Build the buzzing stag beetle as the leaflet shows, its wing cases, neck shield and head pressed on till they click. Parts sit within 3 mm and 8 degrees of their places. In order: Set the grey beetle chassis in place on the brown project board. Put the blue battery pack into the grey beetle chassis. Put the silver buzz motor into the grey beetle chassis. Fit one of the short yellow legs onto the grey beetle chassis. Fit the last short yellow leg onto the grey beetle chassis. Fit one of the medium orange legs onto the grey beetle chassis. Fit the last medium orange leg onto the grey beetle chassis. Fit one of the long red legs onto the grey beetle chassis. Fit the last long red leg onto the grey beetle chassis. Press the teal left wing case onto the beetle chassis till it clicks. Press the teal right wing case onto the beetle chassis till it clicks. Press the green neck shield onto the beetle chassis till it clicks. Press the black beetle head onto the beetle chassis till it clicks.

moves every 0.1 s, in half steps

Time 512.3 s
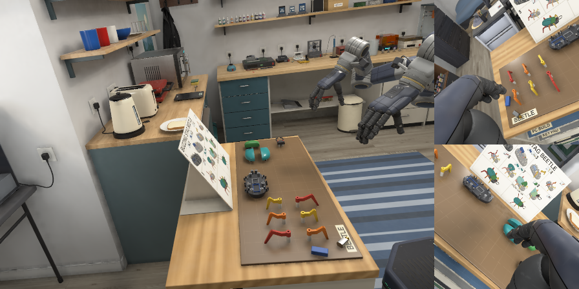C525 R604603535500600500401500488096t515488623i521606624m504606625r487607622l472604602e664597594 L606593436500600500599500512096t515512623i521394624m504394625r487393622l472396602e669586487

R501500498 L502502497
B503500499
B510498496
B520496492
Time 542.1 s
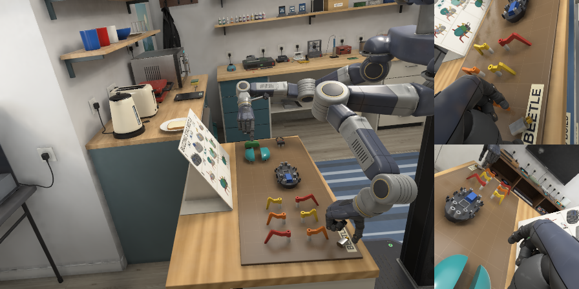C525 R525636550499597475496475403062t515494624i515599625m506544574r490540566l478539559e599603589 L573653409501600500560500420031t515485624i515422625m506456574r490460566l479461560e576572451

hold
L503486500
L503470500
L502456501
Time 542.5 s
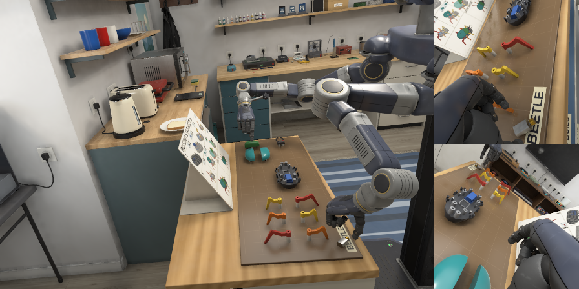C525 R525636550499597475496475403062t515494624i515599625m506544574r490540566l478539559e599603589 L573649409500600500560500420031t515485624i515422625m506456574r490460566l479461560e576570452

L502446501
L503448500e507454508
L501456498e507448503
L501468498e508454499
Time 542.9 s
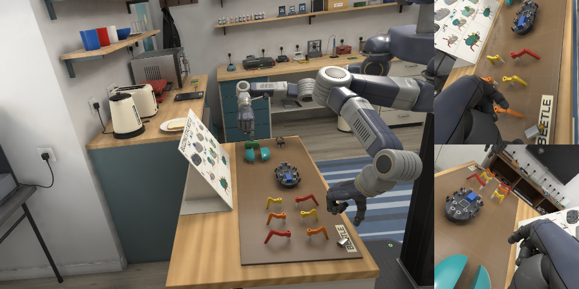C525 R525636550499597475496475403062t515494624i515599625m506544574r490540566l478539559e599603589 L573638409500600500560500420031t515485624i515422625m506456574r490460566l479461560e577562453

L501480498e507464501
L501490498e504480501
Le503488500
hold
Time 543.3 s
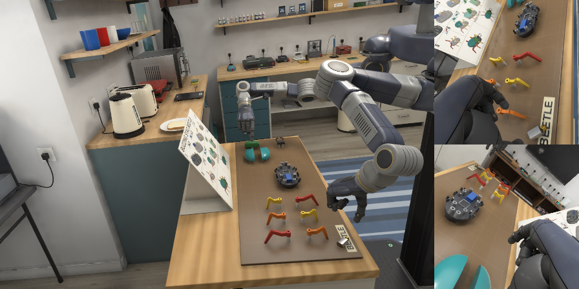C525 R525636550499597475496475403062t515494624i515599625m506544574r490540566l478539559e599603589 L573635409501600500560500420031t515485624i515422625m506456574r490460566l479461560e578558453

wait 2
L503504500
L505504497497500498500
L508506493497500495500
L510508490493500492500
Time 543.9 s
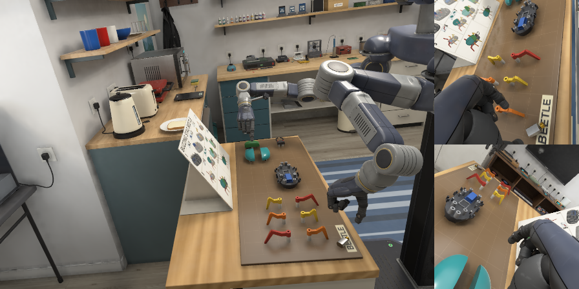C525 R525636550499597475496475403062t515494624i515599625m506544574r490540566l478539559e599603589 L574636408502600499560497420031t515485624i515422625m506456574r490460566l479461560e578558453

L513508487492500488500e499516514
L515508484488498486500e499522517
L518510481485498483500e499526520
L520508475482500481500e500530523
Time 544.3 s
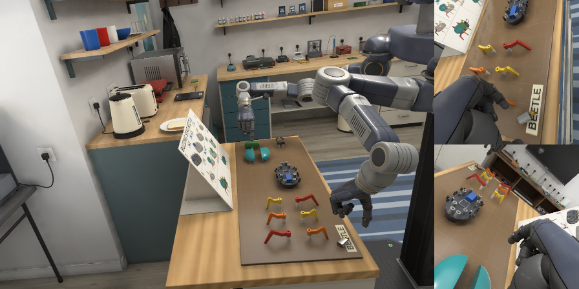C525 R525636550499597475496475403062t515494624i515599625m506544574r490540566l478539559e599603589 L577638404513599490560484421031t515485624i515422625m506456574r490460566l479461560e578564457

L521506471481500479500e500532526
L522504469478498477500e503534522
L522502466473498476500e504538527
L519496464469500475500e505544532
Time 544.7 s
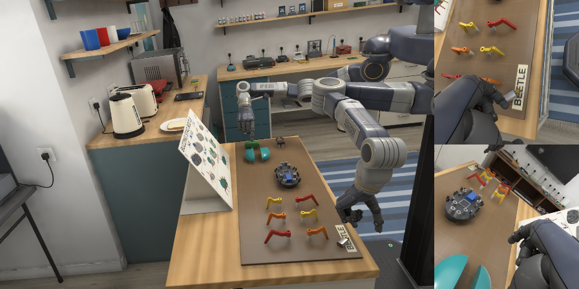C525 R525636550499597475496475403062t515494624i515599625m506544574r490540566l478539559e599603589 L582638397530592474555461427031t515485624i515422625m506456574r490460566l479461560e578572462

L516488461464500474500e509550530
L512482459462500474500e512554530
L507474459457500473500e516560531
L500466462453502475500e522564533
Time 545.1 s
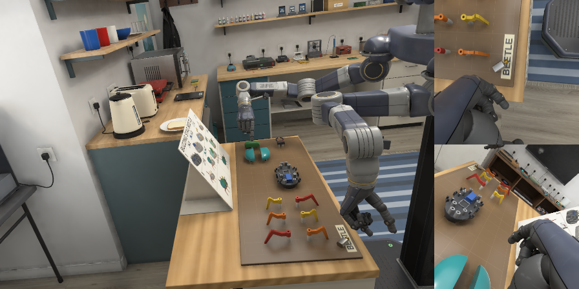C525 R525635551499597475496475403062t515494624i515599625m506544574r490540566l478539559e599603589 L585633387547572449545431443031t515485624i515422625m506456574r490460566l479461560e581585468

L492458465449504477500e526568531
L481448472444506481500e532568531
L469442481440510483500e537572527
L461434492437512486500e541572522
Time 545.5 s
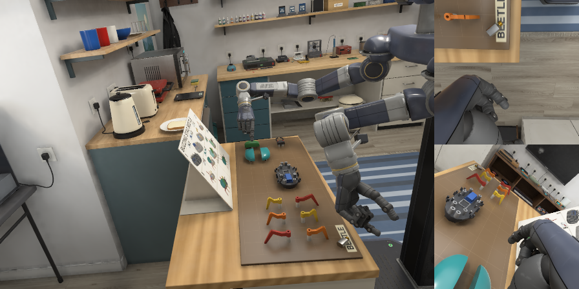C525 R525636550499597475496475403062t515494624i515599625m506544574r490540566l478539559e599603589 L581620380552537423530408476031t515485624i515422625m506456574r490460566l479461560e588601475

L452430505436516490500e544572515
L445430517437520493500e546572506
L443436529438522494500e548572495
L443444539441524491500e548570482
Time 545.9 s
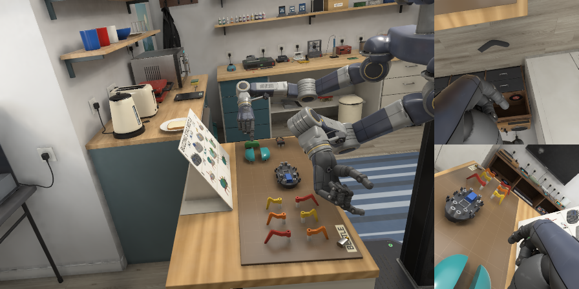C525 R525636551499597475496475403062t515494624i515599625m506544574r490540566l478539559e599603589 L568602383541493409524405518031t515485624i515422625m506456574r490460566l479461560e599618477

L447456547445524489500e548568472
L453474552450524486500e548566462
L460494553454524481500e549562452
L468514549458522479500e549558445
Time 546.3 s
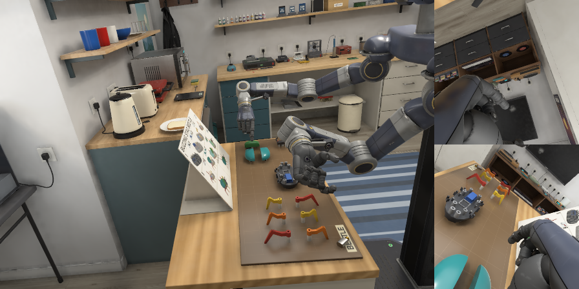C525 R525636551499597475496475403062t515494624i515599625m506544574r490540566l478539559e599603589 L556594395521454414521416550031t515485624i515422625m506456574r490460566l479461560e611633468

L478532544467520481500e549550442
L482546539477522487500e545540444
L484556533490524497500e537530448
L484564526507524511500e526520452
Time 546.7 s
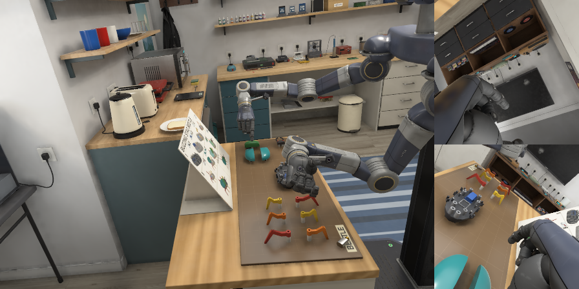C525 R525636551499597475496475403062t515494624i515599625m506544574r490540566l478539559e599603589 L551603404502438422524424561031t515485624i515422625m506456574r490460566l479461560e622644456

L483564522524526524500e512512459
L478562524538528538500e502506463
L471558530551528546500e492500465
L466552537558526546500e484494469
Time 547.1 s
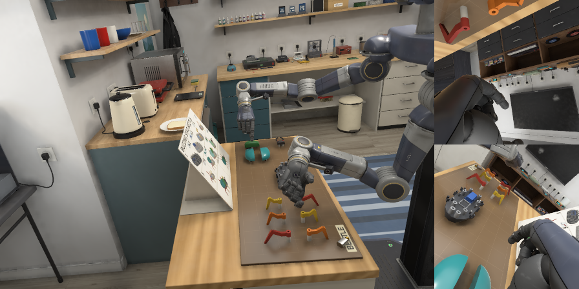C525 R525636551499597475496475403062t515494624i515599625m506544574r490540566l478539559e599603589 L545617410498461408554422532031t515485624i515422625m506456574r490460566l479461560e625646447

L465550544561522539500e479492468
L467550548562520529500e477492468
L470548550557520518500e475490467
L475548547552518506500e475488464
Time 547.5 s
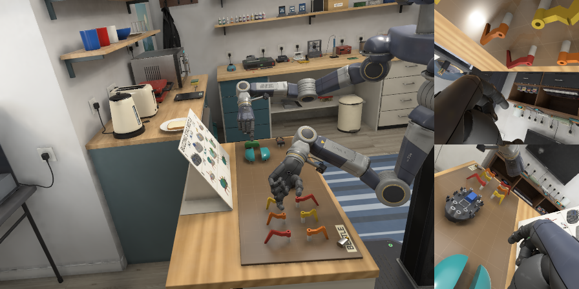C525 R525636551499597475496475403062t515494624i515599625m506544574r490540566l478539559e599603589 L537630420487504401572432488031t515485624i515422625m506456574r490460566l479461560e621644440

L482546539546518491500e472484465
L488544531539522480500e472482465
L493538522532524472500e472480462
L496534512528528468500e470478461
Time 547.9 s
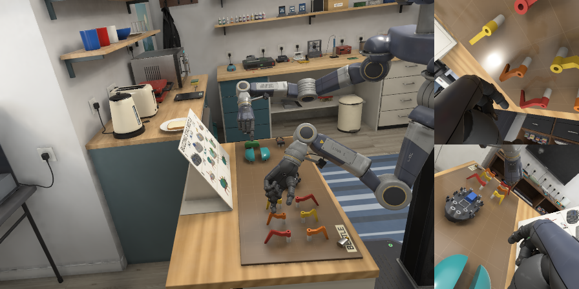C525 R525636551499597475496475403062t515494624i515599625m506544574r490540566l478539559e599603589 L534640428476535409559431458031t515485624i515422625m506456574r490460566l479461560e617641432

L499530504523530465500e473476458
L503524500520534465500e473474458
L507518495522536466500e477474456
L511512493521538468500e479472455
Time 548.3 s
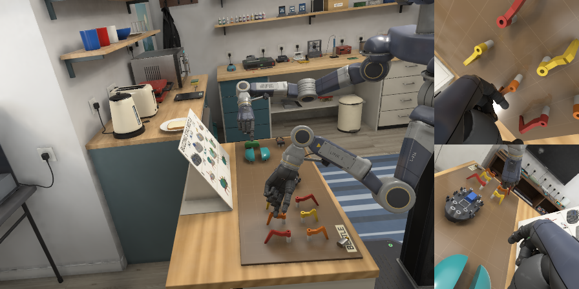C525 R525636550499597475496475403062t515494624i515599625m506544574r490540566l478539559e599603589 L533646429466556424526428435031t515485624i515422625m506456574r490460566l479461560e613637423

L513506493521538471500e482470455
L516502493523536475500e486470453
L520496491522534479500e490470451
L523492488524532483500e496470448
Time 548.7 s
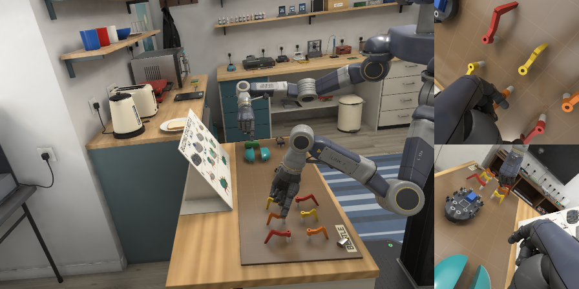C525 R525636550499597475496475403062t515494624i515599625m506544574r490540566l478539559e599603589 L536647428460573445493437422031t515485624i515422625m506456574r490460566l479461560e611632412

L527488483527526486500e501470447
L532484477527518488500e510470446
L537484470526506490500e521470445
L539484464526492493500e531474445
